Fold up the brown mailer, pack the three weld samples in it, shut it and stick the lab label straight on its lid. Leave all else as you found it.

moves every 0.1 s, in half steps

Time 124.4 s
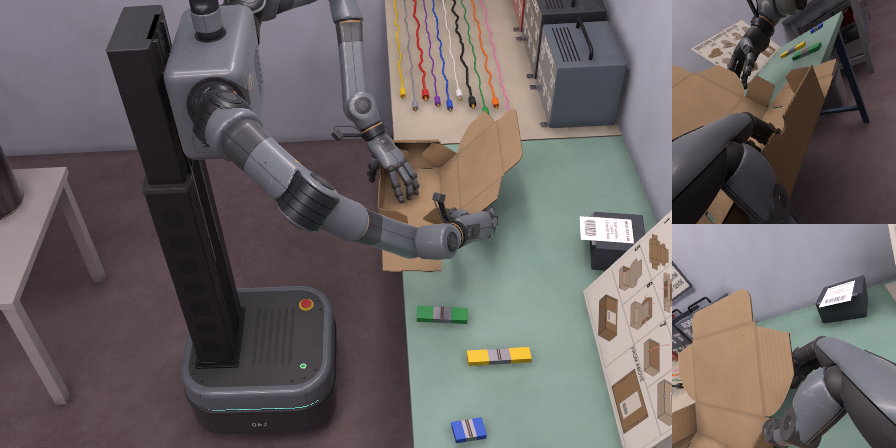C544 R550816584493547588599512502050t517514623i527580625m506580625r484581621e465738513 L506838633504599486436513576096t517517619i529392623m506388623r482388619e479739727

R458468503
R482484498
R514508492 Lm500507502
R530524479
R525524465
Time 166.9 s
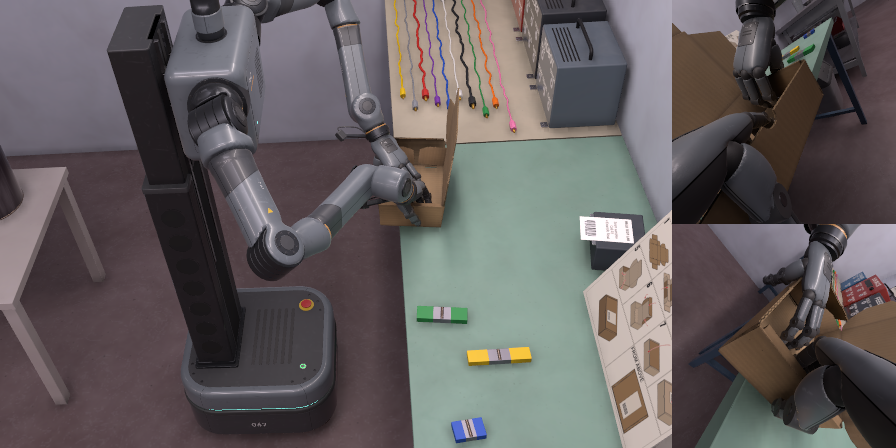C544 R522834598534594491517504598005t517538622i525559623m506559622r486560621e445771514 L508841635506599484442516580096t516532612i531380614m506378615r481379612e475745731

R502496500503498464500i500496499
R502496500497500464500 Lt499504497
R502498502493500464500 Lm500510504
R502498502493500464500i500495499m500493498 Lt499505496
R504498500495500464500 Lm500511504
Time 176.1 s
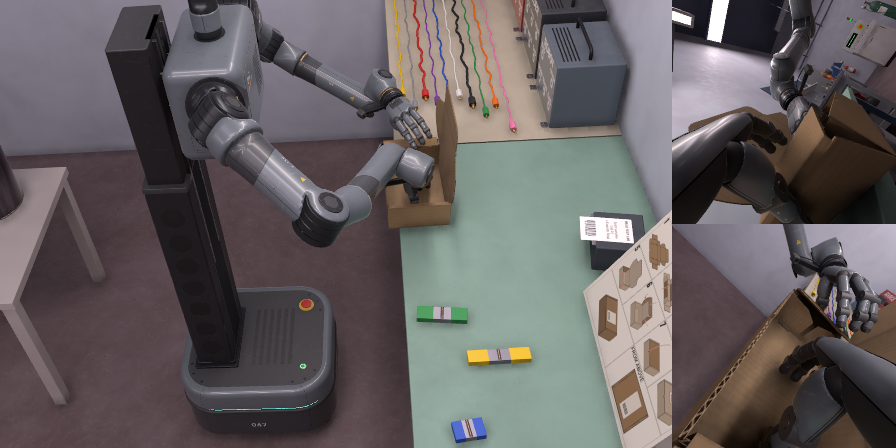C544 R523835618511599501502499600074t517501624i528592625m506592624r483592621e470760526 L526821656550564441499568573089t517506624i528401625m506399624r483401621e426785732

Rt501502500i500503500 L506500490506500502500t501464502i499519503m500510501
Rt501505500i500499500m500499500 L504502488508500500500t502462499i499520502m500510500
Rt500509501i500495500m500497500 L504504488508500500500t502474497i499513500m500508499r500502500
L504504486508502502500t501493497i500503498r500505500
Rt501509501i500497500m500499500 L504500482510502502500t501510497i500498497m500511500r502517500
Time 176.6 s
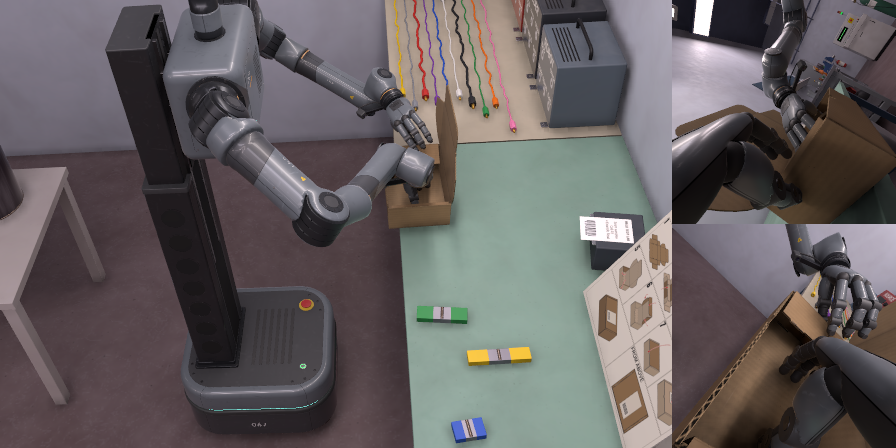C544 R523835618511599501502498600074t516500624i527590625m506591624r483592621e470760526 L526822654550568446498563577042t516476626i526423628m506411624r483404621e428783734

Rt501507500i500499500 L505502478512502504500t501517496i501493497m500504500r501511500
Rt501506500i500501500m500501500 L505506476512504506500t502505497i500504499m500512500r501516499
Rt501505500m500502500 L506512480514506508500t502505498i500500499m500503500r500504499
Rt501504500 L506518488516506508500t502503500i500500499m500499500r500502500
Rt501503501i500501501 L506526496516506510500t502495501i500500499m500498500r500503500
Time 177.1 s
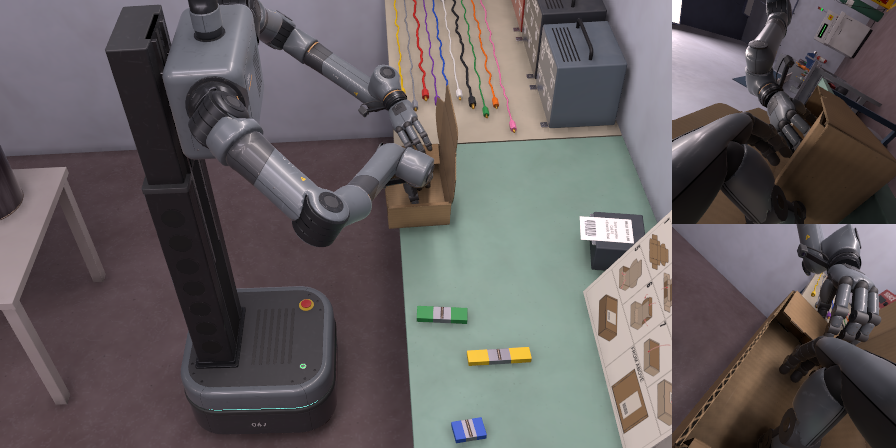C544 R523835619511599501502499600074t516500623i528590624m506591624r483592621e470760526 L526823650546576454499553585053t515492622i526422625m506422625r485421621e436778737

Rt501503501 L506530498518506512500i500499500m500499500r500499500
L506522498520506513500t501495501i500501501m500501500r500501500
Rt501502500 L506512496522506513500t501493501i500503501m500502500r500503500
L508508496522506511500i500504500
L508508496522504511500t501492500i500505499m500503499r500505500
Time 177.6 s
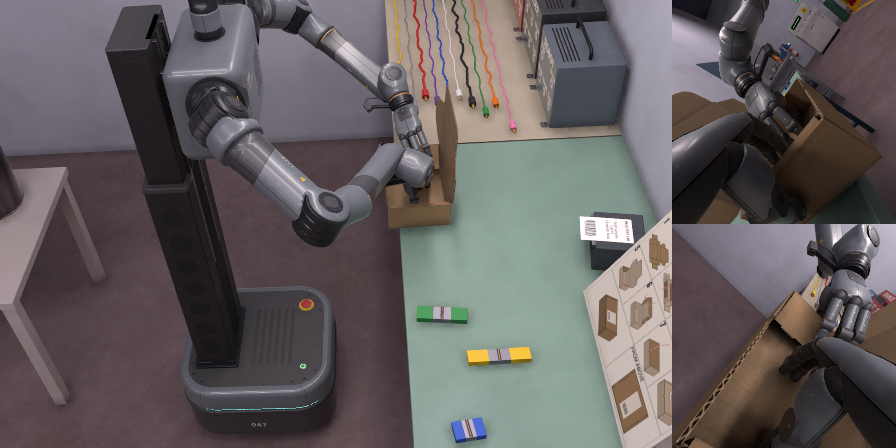C544 R523835618511599501502498600074t516500623i528590625m506592624r483592621e470760526 L526828650534589469499533594051t516490624i526423625m506421625r485424621e449767740

L506508496524504513500t501491500m500503500r500504500
L506508496528504515500t501490500i500504500m500503500
L508508496528504515500t501490499i500504500m500503500r500502500
Ri500502500 L508506496526502515500t502488499i500505500m500504500r500502500
L506504496516502510500t501487498i500505499m500504499r500503500
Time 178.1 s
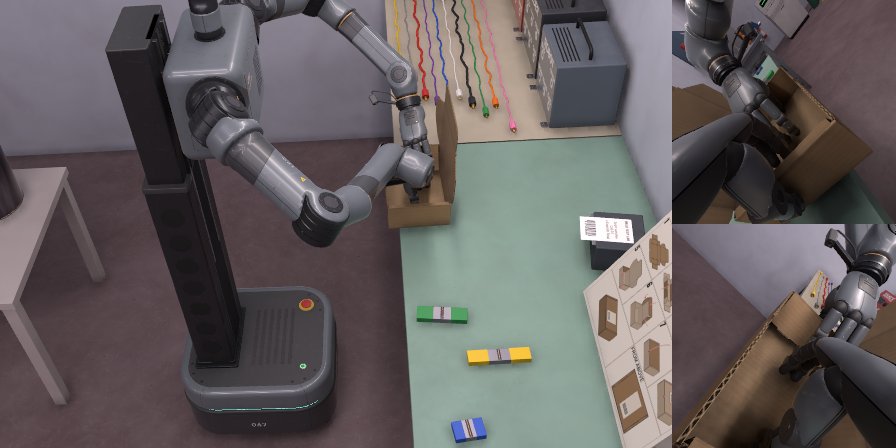C544 R523835618511599502502498600074t516500623i527590625m506592624r483592621e470760526 L526829650522597492499508600041t516485623i526428624m506425624r485429621e464754737

Lt501486498i500506499m500505499r500504500
Li500505499
L504500496t501490499i500502500m500502500
Lt501495500i500499501m500499501
Lt501496500i500498501
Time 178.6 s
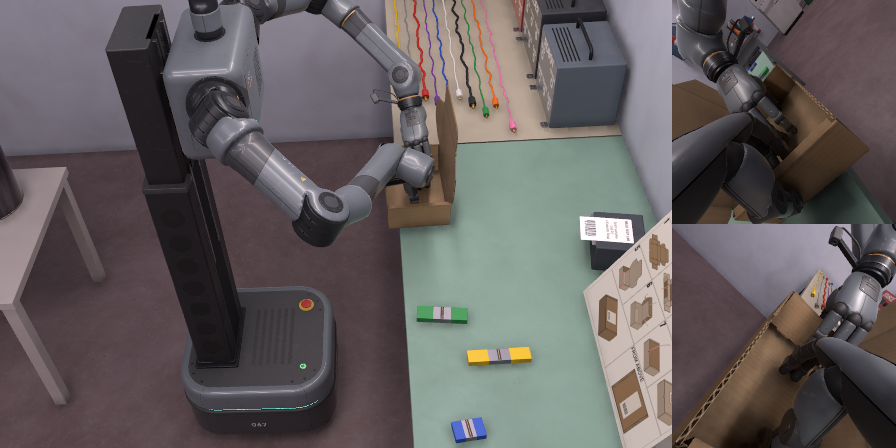C544 R523835619511599501502498600074t516500623i528590625m506592624r483592621e470760526 L526829650521598494499506600035t516483623i526431624m506430624r486432621e465753737

L504504494506500506500t500498500i500499500m500499500
L506508496512500512500t500499500i500501499m500501499
L506510498516500514500t500500499i500500499m500500499r500498500
L504512500516500516500t500501500m500499500
L504514500516500516500i500499500m500498500r500498500
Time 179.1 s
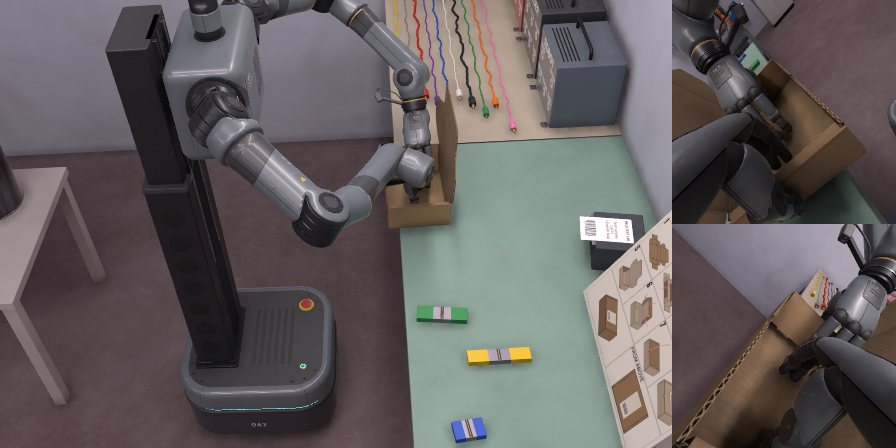C544 R523835618511599501502498600074t516500623i528590625m506592624r483592621e470760526 L526831650512599505499495600039t516485623i526430623m506429623r485431621e471750733

L504514500518500516500
L504512502518498514500t501499500
L504512500516500514500t500498500
L506510500510500510500
L506506502
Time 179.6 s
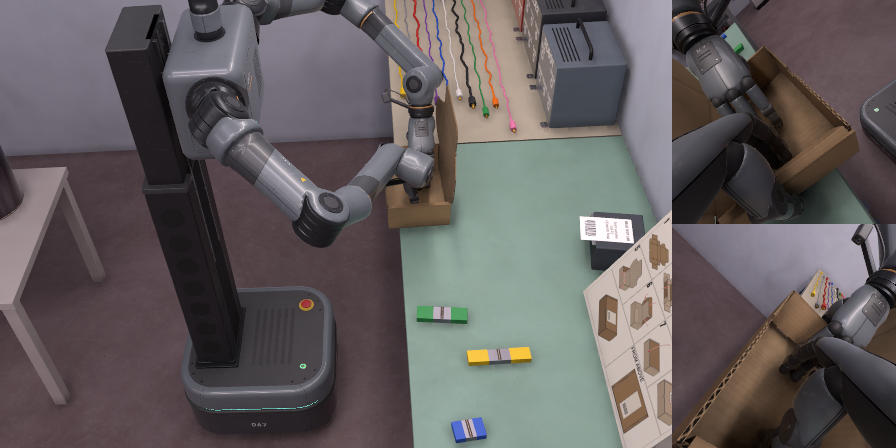C544 R523835618511599501503498600074t516501623i528591625m506592624r483592621e470760526 L525833651501598519500481598039t516484624i526430624m506428623r485430621e478748726

Lt500498500
Lt501498500i500497501m500499501r500502500
Lm500503501r500505500
hold
Lm500504500r500499500
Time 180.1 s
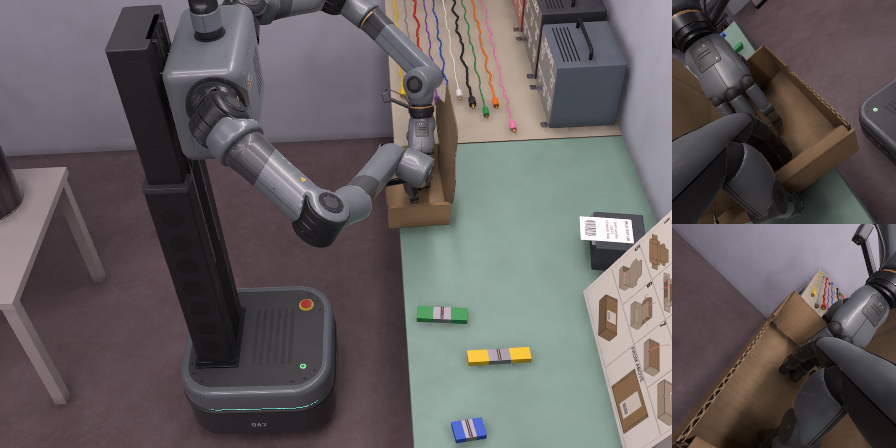C544 R523835618511599501502498600074t516500623i528590625m506592624r483592621e470760526 L525833651501598520500480598038t516483624i526427625m506430624r486433621e478748726

Lm500505500r500498500
L504504502
Lt501487498i500506499m500502499r500502499
Lt502472493i499514497m500505497r500504499
L504504500t504461486i498521494m500509496r500505499
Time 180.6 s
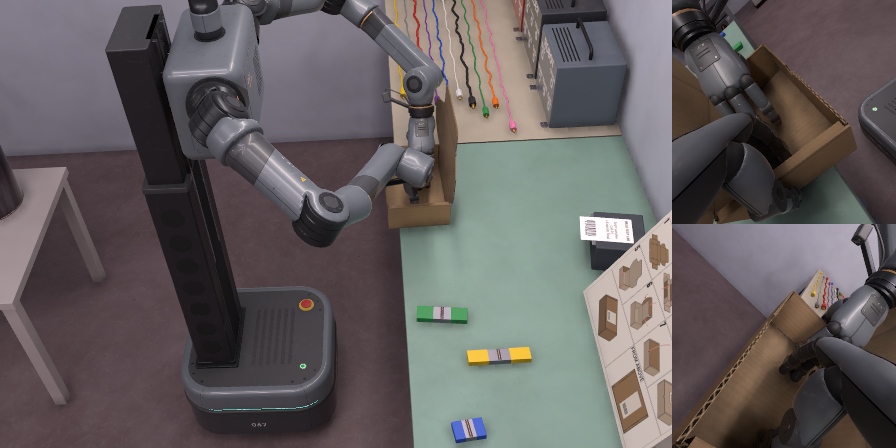C544 R523835618511599501502498600074t516500623i528590625m506592624r483592621e470760526 L525833652500598520499480598023t517475622i525435623m506434623r486434620e478748727

L504504498t504465487m500510496r500504499
Lt504466486i499513496m500509498r500504499
L504502486t504468487i499510497m500506499
R500532492 L504504484t505468487i499510497m500506500r500502500
Li499509497r500502500
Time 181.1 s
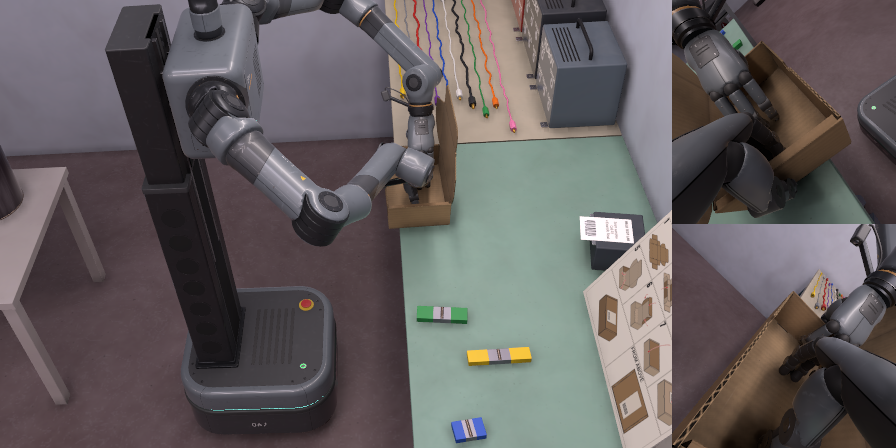C544 R523835619511599502502498600075t516499623i527589625m506592624r483592621e470760526 L525833653500598520499480598004t516467622i524447621m506446621r486439619e477748727

R500532492 L504504484t505469486
L504506486500502502500r500502500
L504506488r500502500
L504506488
L504506490r500502500
L504506490r500502500
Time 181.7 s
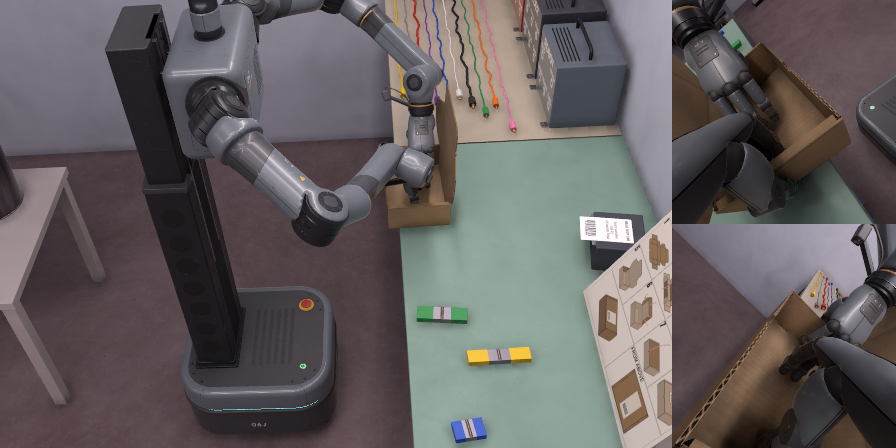C544 R523835619511599501502498600074t516500623i527590625m506592624r483592621e470760526 L525833653500598521500479598004t516467622i524447621m506446621r486441619e477748727

R500532494 L504506492
Lr500502500
L504506492r500502500
hold
L504506492i499509496m500503498r500502500
hold
Lr500501500
Lr500498501
hold
L504506492498500500500t504471487m500503499
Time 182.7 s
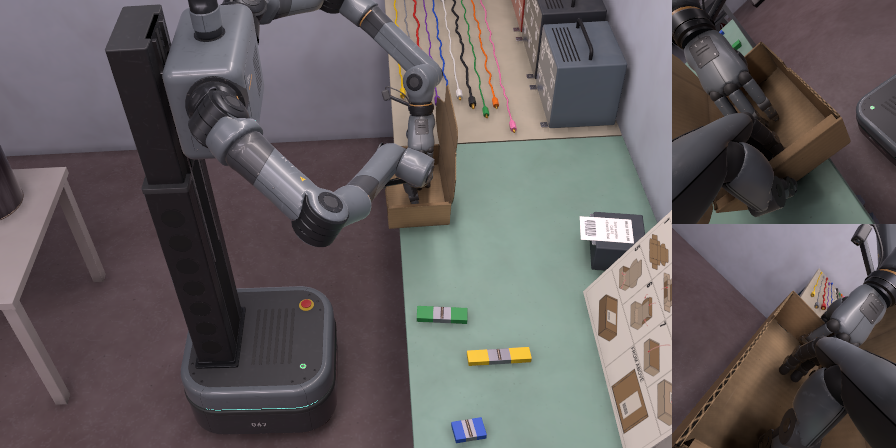C544 R523835619511599501503498600074t516500623i527590625m506592624r483592621e470760526 L525833654500598521500479598004t516466621i524446621m506445621r487444620e477748727

L506504494492500490500t504477491i500506498m500502500r500499500
L508502498485502476500t503481493i500503498m500501500
L512500500481504468500t503483494i500502499m500501500
L516498502479504467500t502486495i500502499m500500499
L518498504479502467500t500488496m500501499
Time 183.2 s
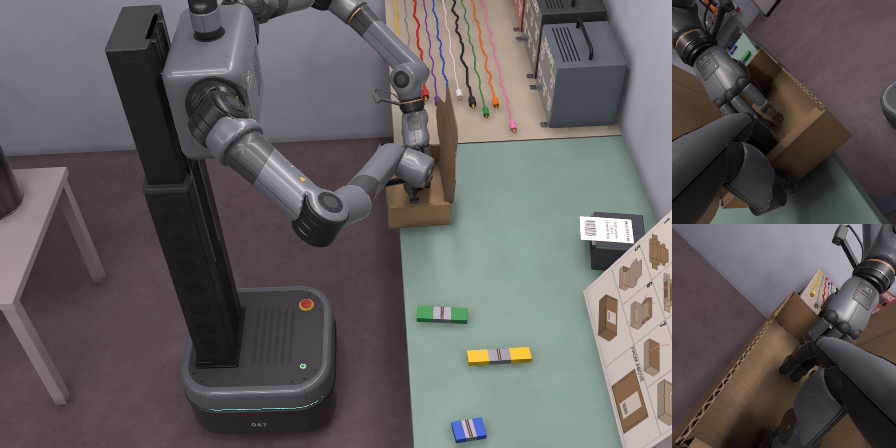C544 R523835619511599501503498600074t516500623i527590625m506592624r483592621e470760526 L526833654520598508498492600005t519465621i524444622m506443623r486443620e469749735

L518498504479502467500t499486496i499507498m500506498r500502499
L516498502485502464500t499487497
L514498502495500462500t498488497m500506499
R496532494 L514500500499498460500i500506498
L516502502499498460500t498487496i499507498m500507498r500502500
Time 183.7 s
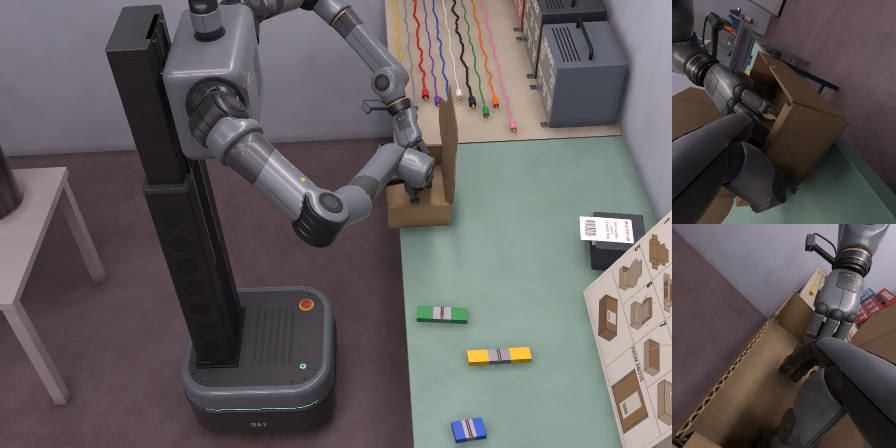C544 R523835618511599501504499600074t517501623i528591625m506592624r483592621e470760526 L528832654550586499499502600005t518465622i524444622m506443624r486442620e460751741

L514502500499500462500m500507497e488502508
L512502498499500462500e466536509
L512504500499498466500r500503499e448560507
L512508500499498472500t500485495e446564501
L512510500501500476500
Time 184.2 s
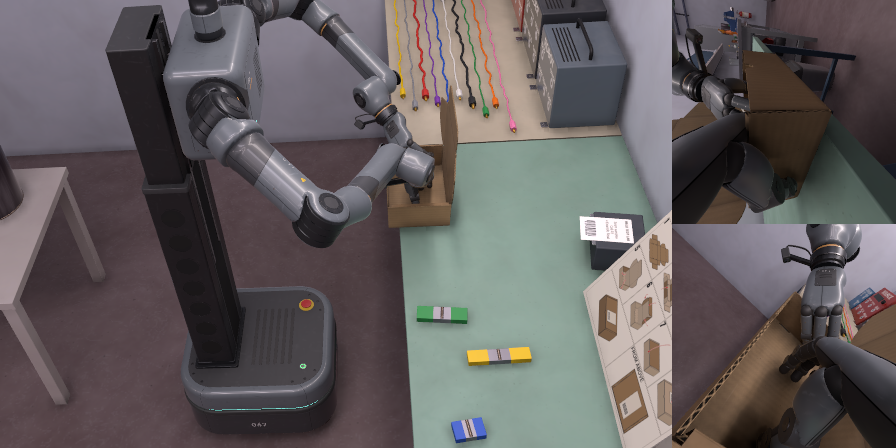C544 R524835618512599501504499600074t517501623i528591625m506592624r483592621e470761526 L529833654574567499499503600004t516466623i524445622m506444624r487443621e451761743

L512514502501500480500
L512518504500498484500
L510518504500500488500
Lt502484495i500504499m500504499
Li500503499
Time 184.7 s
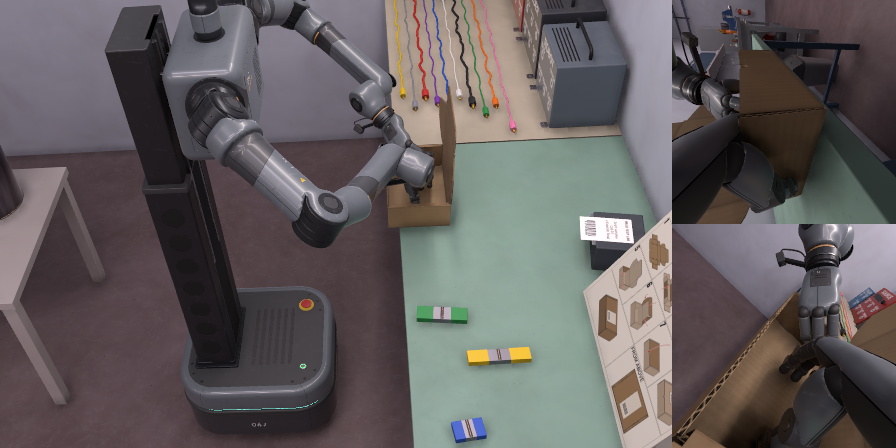C544 R524835618512599501504499600074t517501623i528591625m506592624r483592621e470761526 L530833654578562499499503600005t517466623i524446623m506444624r487443621e446766742

Lt501492498i500502499m500502499r500501500
Lt499500500i500500499m500500499r500499500
Lt500501500i500499500m500499500
Lt500501500i500498500m500498500r500498500
Lt500501499i500497500m500497500r500497500
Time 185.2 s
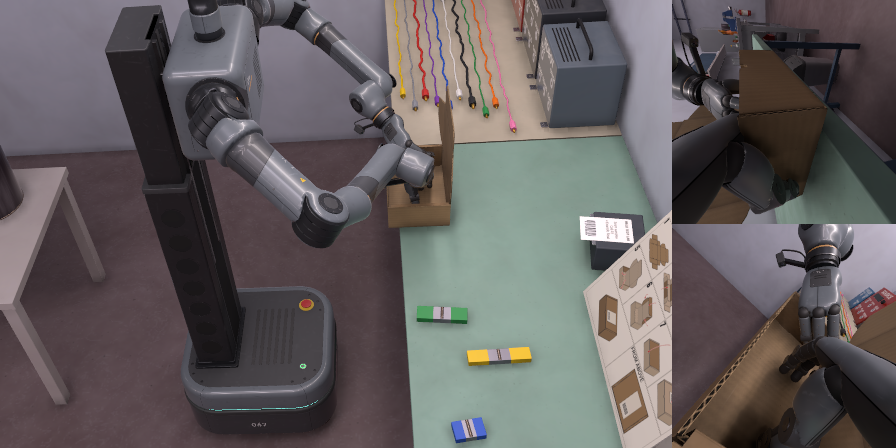C544 R524835618512599501504499600074t517501623i528591625m506592624r483592621e470761526 L530833654579562499499503600009t517469623i524444622m506443624r486442621e446766742

Lt500501499
L508520506502500492500i500499500
hold
hold
L506520508
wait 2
Lt500500501i500498501m500496500r500497500
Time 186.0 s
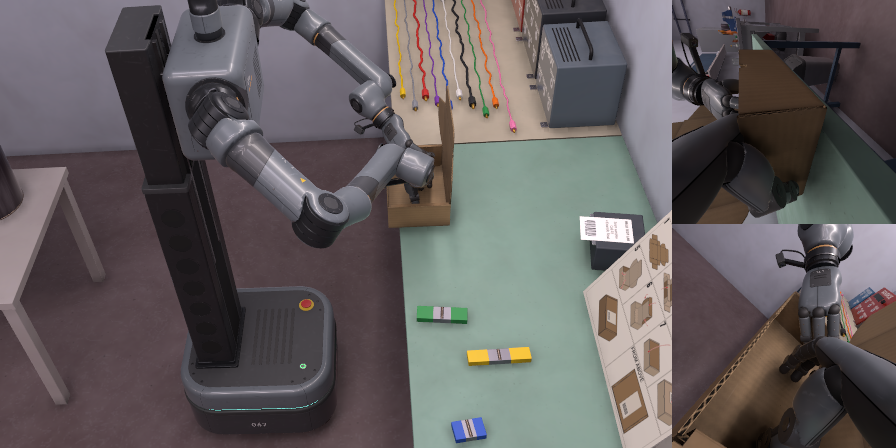C544 R524835618512599501504499600074t517501623i528591625m506592624r483592621e470761526 L530832654579561499499503600012t517470622i525442622m506441624r486440621e445767742

L506520508i500496502m500496501
Li500495502r500497500
hold
Lm500499500
L508516506500502494500t500506500i501493500m500494500r499494500
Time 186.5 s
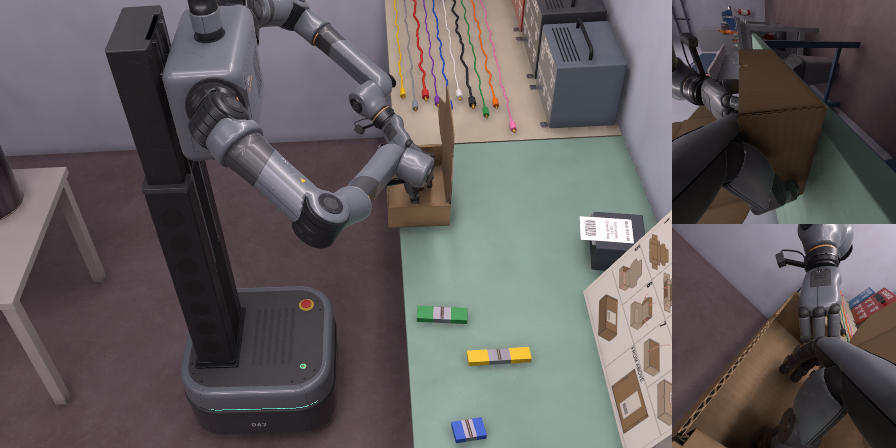C544 R524835618512599501504499600074t517501623i528591625m506592624r483592621e470761526 L530832654579561499499503600016t517470623i525437624m506437625r486436621e445767742

L510512506498504494500t500510500i501490500m500490500r499490500
L512506506496504494500i501491500
L514500506496504496500
L514498506496504496500
L512494504496504498500t500499500m500501500r500501500
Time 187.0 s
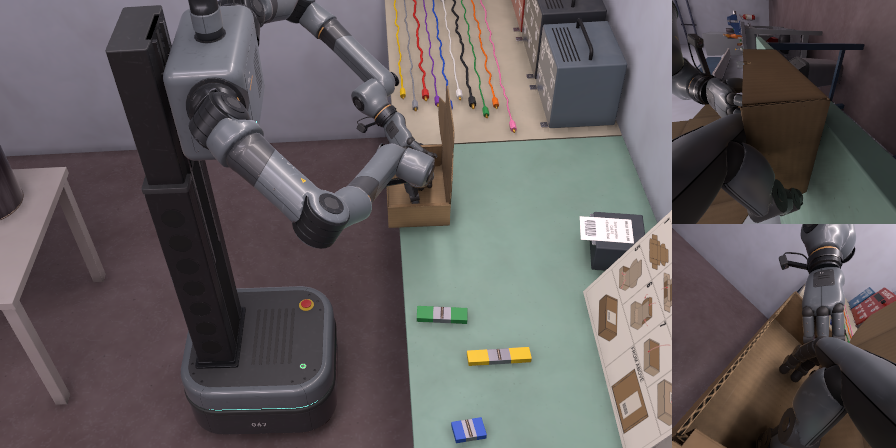C544 R524835618511599501504499600074t517501623i528591625m506592624r483592621e470761526 L532831654580560495501506600036t517480623i526427625m506427625r485426621e450761743

R496506494 L502478502494504498500t500505500i500495500m500495500r500496500
R502468494 L494454504490504498500t500507500i501493500m500492500r499493500
R508428496e510458488 L482432508486502498500m500493500
R510408494t500502500m500499500r500499500e510448486 L470416513484500498500t500501500i500501500m500499500r500499500
R499426472500498494500t500506500i499494500m500494500r501493500 L463422531486500498500t500504500i500497500m500497500r500497500
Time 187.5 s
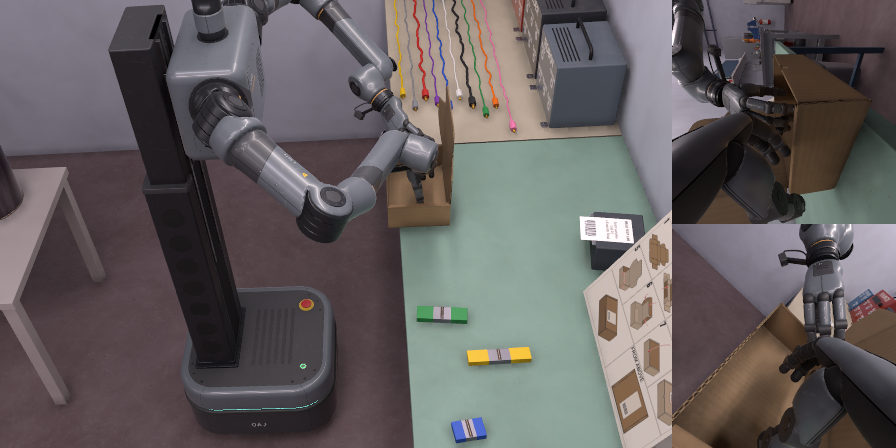C544 R525823617511599499503501600073t517502623i528592625m506592624r483592621e471754523 L529817656580559488503516599048t517486623i526421625m506420625r484420621e449747748

R490456440500498484500t500507500i499489500m500488500r501488500 L463440553486500498500t500506500i501494500m500494500r499494500
R486484422499500478500t500511500i499489500m500488500r501487500 L462456571488498498500
R484502418501500478500t500512500i499489500m500488500r501488500 L462460579488498498500t500504500
R488522440502500484500t500511500i499488500m500489500r501489500 L472472561492500498500
R495540470t500510500i499493500m500495500r500495500 L487490528i500499500
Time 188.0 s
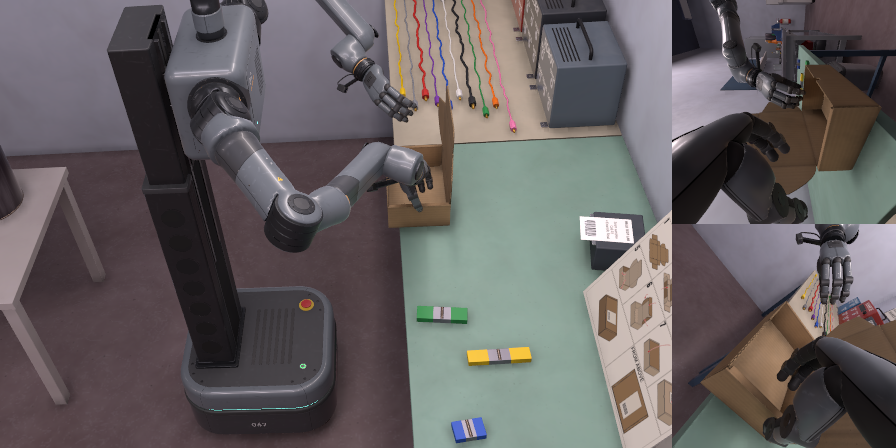C544 R522818600526597500503500600046t517515623i526578625m506577624r485577621e457746510 L519805672581556483503526597060t517491623i527416625m506415625r484415621e437724752

R500556492t500502500i499494500m500495500r500496500
R502562498t500502500
R500546498t500499500i500499500m500499500
R498520498t500507499i500495499m500498500 L498500500
Rt500502500i500499500m500499500
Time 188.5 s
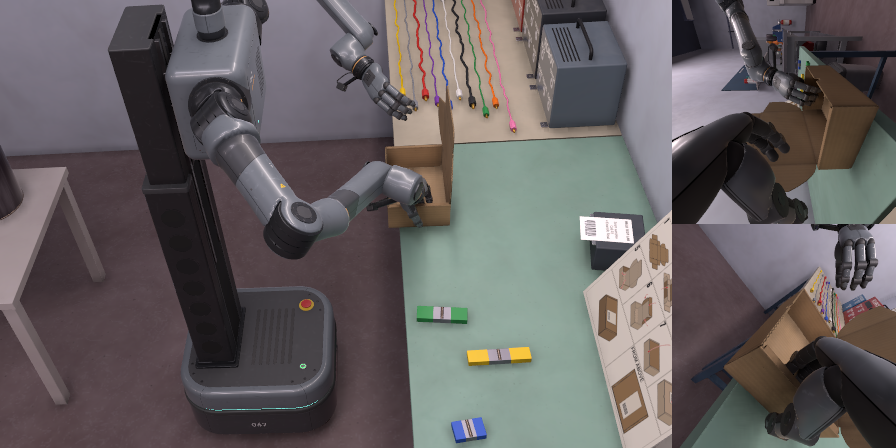C544 R522830598527596500503500600032t517521623i526570625m506571624r485571621e457752511 L519804673581555482503526596061t517492623i527415625m506415625r484414621e437723752

Rt500504500i500497500r500497500 L498500502498500500500
Rt501512498i499492499m500496499r501492500
Rt500504500i500495500m500495500r500496500 L502502500
R500500500t500503500i500495500r500495500
Rt499500501i500497500m500496500r500495500
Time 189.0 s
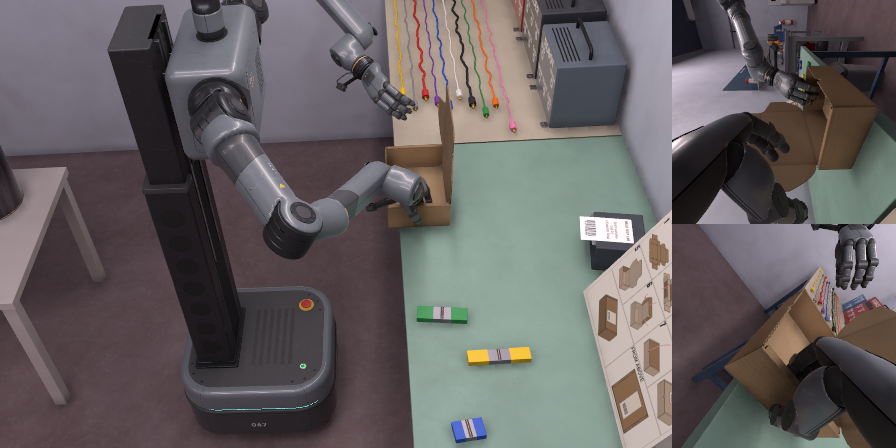C544 R522830598527596500503500600018t517530623i525563625m506565624r486565621e457752511 L519804673581555482503527596061t517492623i527415625m506415625r484414621e437724752

Ri500495500m500495500
Rt500502500i500495500r500495500
Rt500504500i500496500m500496500r500495500
Ri500499500m500495500r500495500
Rt500504500i500501500r500495500
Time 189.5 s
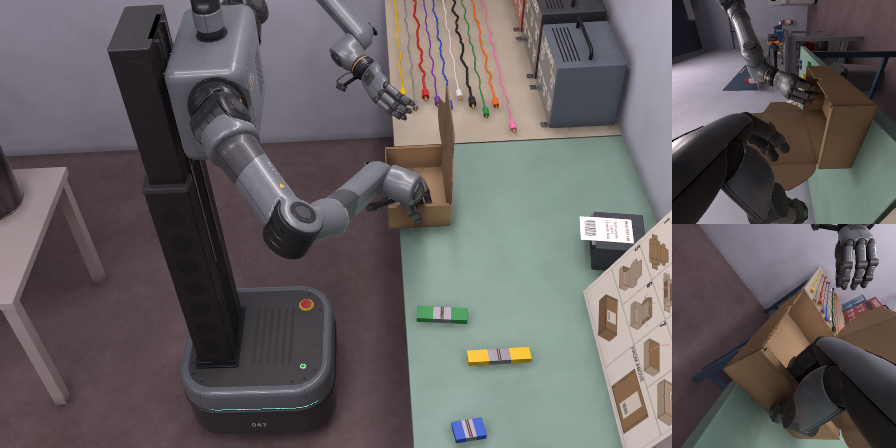C544 R522830598527596500503500600009t517533623i524558625m506559624r487557621e457752511 L519804673581555482503527596061t517492623i527415625m506415625r484414621e437724752

Rt500499500m500495500r500497500
Rt500502500i500498500m500499500r500499500
Rt502518494i499490497m500496498r500497499
Rt504532486i499482493m500493496r500495498
Rt505537481i498480490m500490495r501494497
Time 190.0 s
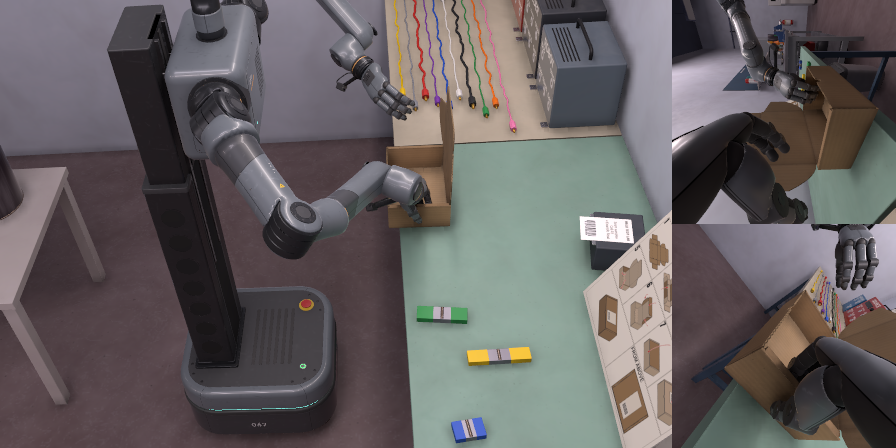C544 R522830598527596500502500600005t517535623i524556624m506556624r487556621e457752511 L519804673581555482503527596061t517492623i527415625m506415625r484414621e437724752

Rm500490495r501493497
Rt505535482i498479490m500489495
Rr500494498
hold
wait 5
L498498500
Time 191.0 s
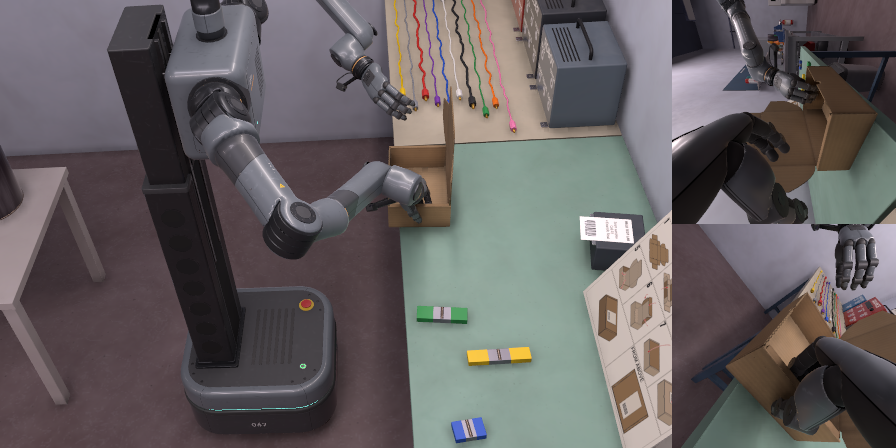C544 R522830598527596500502500600003t517536623i524556624m506556624r487555621e457752511 L519804673581555482503527596061t517492623i527415625m506415625r484414621e437724752

L496498498
L496498498
hold
hold
hold
R524500499
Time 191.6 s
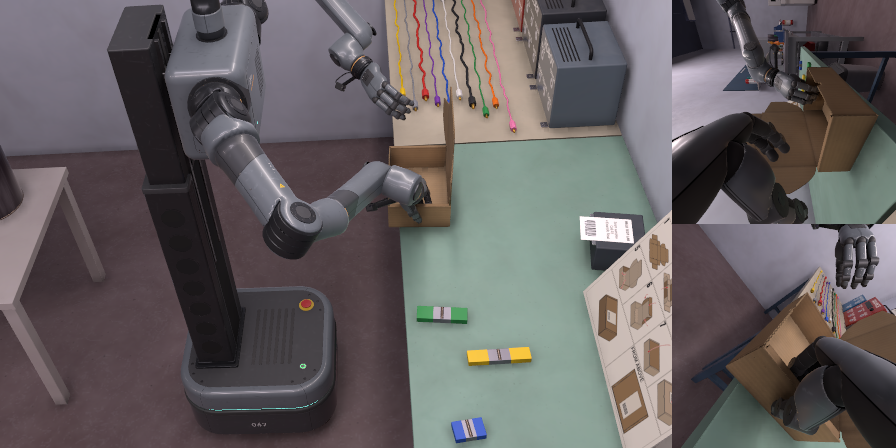C544 R522830598527596500502500600003t517536623i524556624m506556624r487555621e457752511 L518804673581555482503527596061t517492623i527415625m506415625r484414621e437723752

R550500499
R562500500
R560500500
R558500498498500500500
R558500496
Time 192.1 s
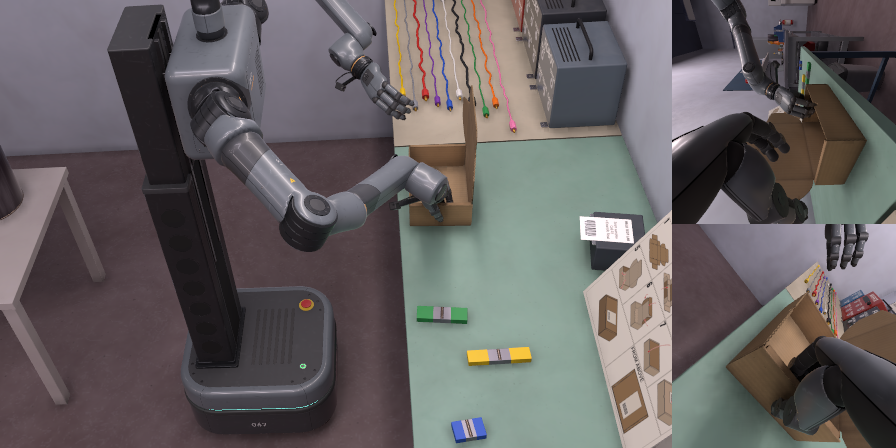C544 R537830598527596499502500600003t517536623i524556624m506556624r487555621e465753517 L518804673581555482503527596061t517492623i527415625m506415625r484414621e437723752

R558500498e533502529
R556500499500498500500t504527488i499484493m500492496r500495498e531502529
R534500499t501510497i500494498m500497499r500498499e516504518
R512502500t500499500i500501500m500501500r500501500e504502506
Rt500499500i500501500r500502500
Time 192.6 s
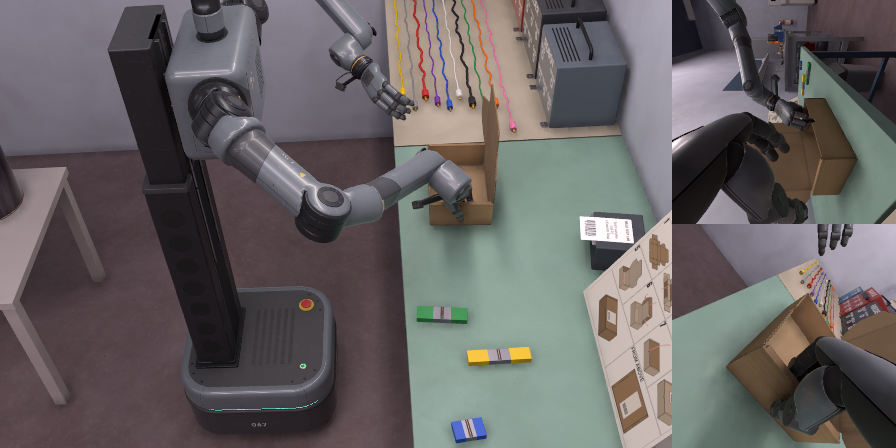C544 R547830598527596500501500600005t517535623i524557625m506556625r487555621e470754523 L518804673581555482503527596061t517492623i527415625m506415625r484414621e436723752

Rt500499500i500502500m500502500r500502500
Rt500499500i500502500m500502500r500503500
Rt500495500i501506500m500507500r499507500
Rt500488500i501512500m500512500r499509500
Rt500488500i501512500m500513500r499513500
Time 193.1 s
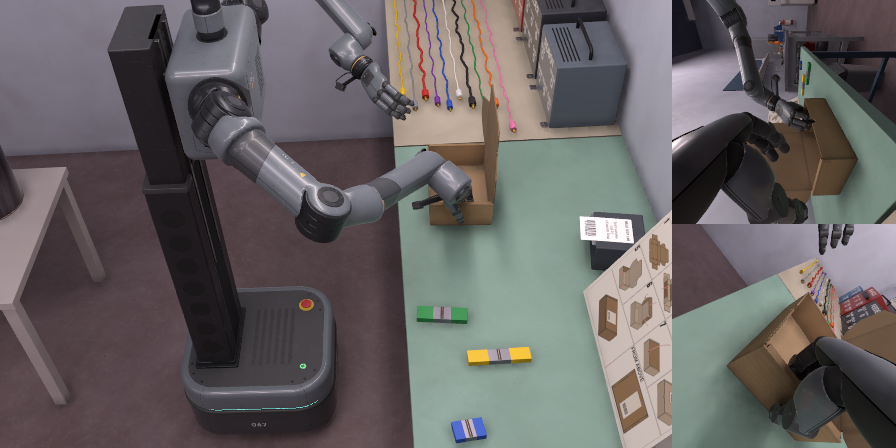C544 R547830598527596500501500600018t517529623i525564625m506563624r486562621e470754523 L518804673581555482503527596061t517492623i527415625m506415625r484414621e437723752

Rt500492500r499510500
hold
hold
hold
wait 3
R498492500t500497500i500503500m500503500r500503500
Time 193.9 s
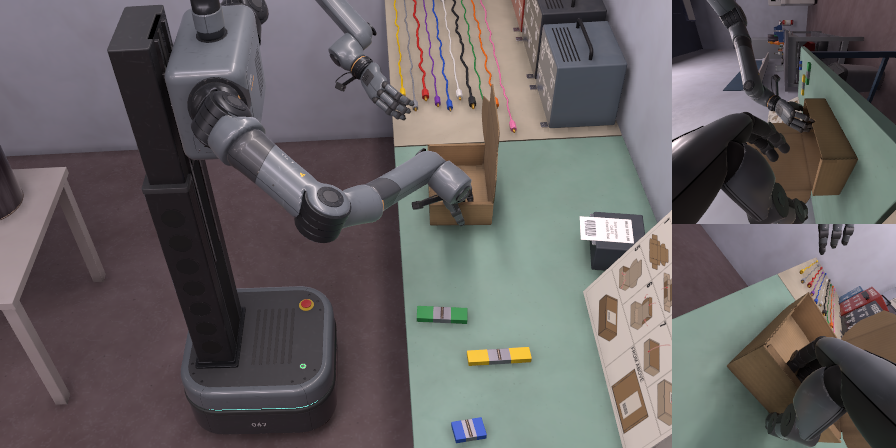C544 R547830598527596500501500600035t517521623i526572625m506572625r485572621e470754523 L518804673581555482503527596061t517492623i527415625m506415625r484414621e437723752

R490456500t500492500i501508500m500508500r499508500
R482418500500502500500t500498500i500503500m500503500r500503500
R474412497502506502500t500494500i501506500m500506500r499506500
R470430487504512506500t500492500i501508500m500508500r499508500
R467454475504522510500
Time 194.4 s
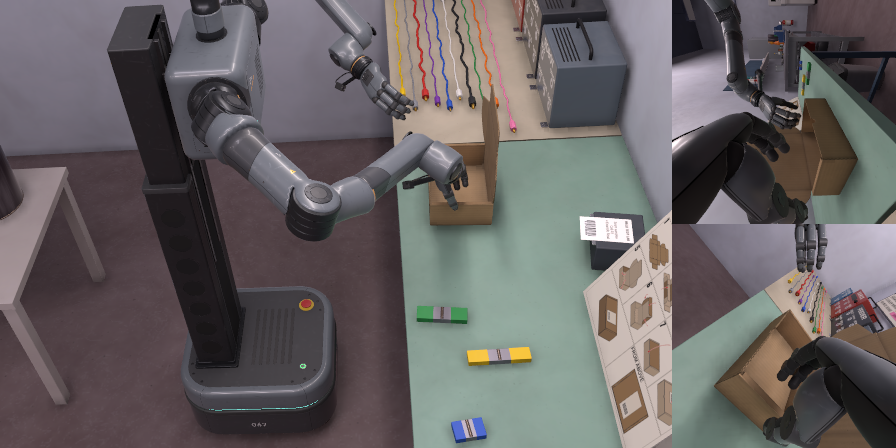C544 R542813597526597500506499600051t517513623i527580625m506581625r484581621e466746516 L518804673581555482503527596061t517492623i527415625m506415625r484414621e437723752

R467472467506530512500e463464465
R465480461508532514500e457468465
R463482459508532514500e453470467
R463484459508534514500e449474469
R463484459508534514500e451468473
